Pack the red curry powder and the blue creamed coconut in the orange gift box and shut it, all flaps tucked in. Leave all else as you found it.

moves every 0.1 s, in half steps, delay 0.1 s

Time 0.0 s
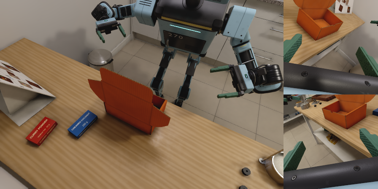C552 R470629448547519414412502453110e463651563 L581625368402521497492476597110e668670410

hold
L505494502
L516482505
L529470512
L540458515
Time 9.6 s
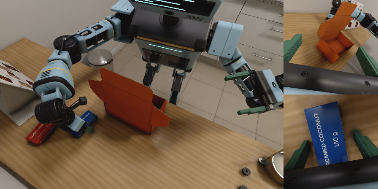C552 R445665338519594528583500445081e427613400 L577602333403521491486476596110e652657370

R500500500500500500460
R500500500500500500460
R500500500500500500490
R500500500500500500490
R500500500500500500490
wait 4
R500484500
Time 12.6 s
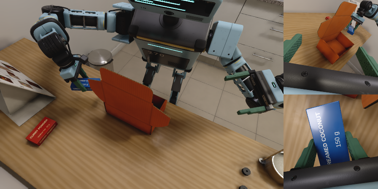C552 R446642377533595498495499400056e400603450 L577602333403521491486476596110e652657370

R533490514500536500500
R536490512500538500500
R540490510499538498500
R540490508499538498500
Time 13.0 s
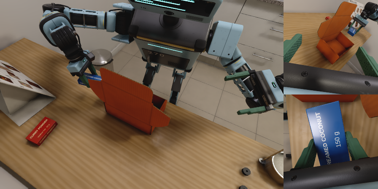C552 R453641380531595490470499405056e400603452 L577602333403521491486476596110e652657370

R542490507500538500500
R542492502500538500500
R540492499501538497500
R538494495501538497500
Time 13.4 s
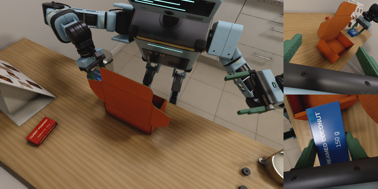C552 R462639381527594481444499417056e401601452 L577602333403521491486476596110e652657370

R538494491500536500500
R533496489500538500500e512474471
R526496488500538500500e510474476
R522498490500538500500e511478474
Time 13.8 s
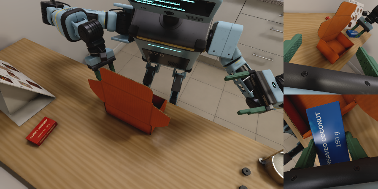C552 R470638379520594474422500437056e402597446 L577602333403521491486476596110e652657370

R523498488499538498500e515478469
R524498485499538498500e515482465
R521500484500538500500e515488460
R522500481500538500500e519486456
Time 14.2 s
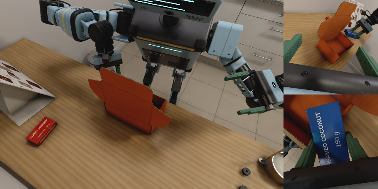C552 R475638376513594469408500462056e405592439 L577602333403521491486476596110e652657370

R522500481500538500500e525476457
R524498481500538500500
R521500480500538500500e526488452
R521500480497538499500e525502450
